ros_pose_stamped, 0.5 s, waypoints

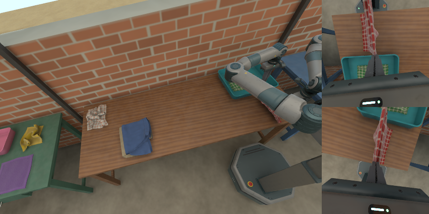R 285 23 247, 17 0 -99, 7 -100 1, 3. L 524 38 259, -10 -2 -99, -8 100 -1, 3. Base. Camera -113 903 1198, 56 -4 -83, -23 -97 -11
right_pose: {position: {x: 0.2846, y: 0.0228, z: 0.2468}, orientation: {x: 0.996, y: 0.036, z: 0.084, w: 0.001}}
right_gripper: {position: 0.0025}
left_pose: {position: {x: 0.5238, y: 0.0380, z: 0.2587}, orientation: {x: 0.039, y: -0.998, z: 0.007, w: 0.052}}
left_gripper: {position: 0.0026}
base: {forward: 0.0000, left: 0.0000, turn_left: 0.000}

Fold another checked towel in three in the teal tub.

right_pose: {position: {x: 0.3075, y: 0.0090, z: 0.3195}, orientation: {x: 0.987, y: 0.157, z: 0.035, w: -0.002}}
right_gripper: {position: 0.0032}
left_pose: {position: {x: 0.5376, y: 0.0838, z: 0.3165}, orientation: {x: 0.158, y: -0.983, z: 0.018, w: 0.091}}
left_gripper: {position: 0.0039}
